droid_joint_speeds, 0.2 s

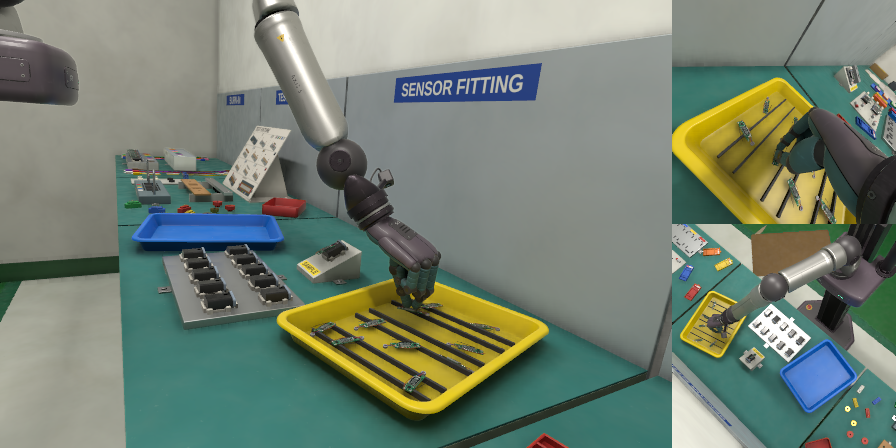R joints 13 81 -22 73 18 -7 31, 609 -321 839, 12 2 -99, 53 -85 5, 0, tips 15 39 124, 16 53 125, 7 44 66, -10 42 58, -22 41 53. Torso joints 864. Base. Camera 208 -797 1096, 46 86 -23, 89 -46 7

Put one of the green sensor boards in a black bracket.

[0.53, -0.54, 0.69, 0.67, -0.80, -0.47, -0.37, 1.00, 0.000, 0.000, 0.000, 0.000, 0.000, 0.000, 0.000, 0.000, 0.000, 0.000, 0.000, 0.000, 0.000, 0.000, 0.000, 0.000, 0.000, 0.000, 0.00]
